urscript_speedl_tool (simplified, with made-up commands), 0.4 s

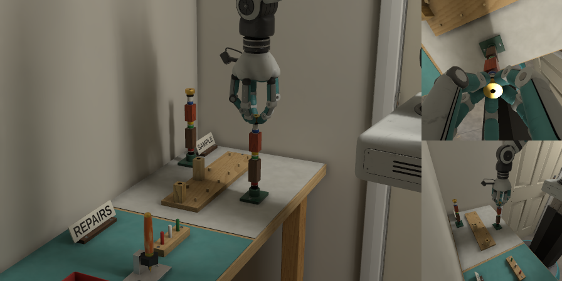R 99 480 1511, 0 100 0, 98 0 -20, 19, tips 0 -17 146, 18 -5 147, 11 15 147, -10 14 147, -15 -5 146. Camera 683, 0 34 94, 100 0 0

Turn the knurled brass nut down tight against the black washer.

speedl(in_tool([0.000, 0.001, 0.000, 0.01, 0.00, 0.66]), a=5)
rq_move(249)
set_thumb([0.000, 0.000, 0.000])
set_index([0.000, 0.000, 0.000])
set_middle([0.000, 0.000, 0.000])
set_ring([0.000, 0.000, 0.000])
set_little([0.000, 0.000, 0.000])
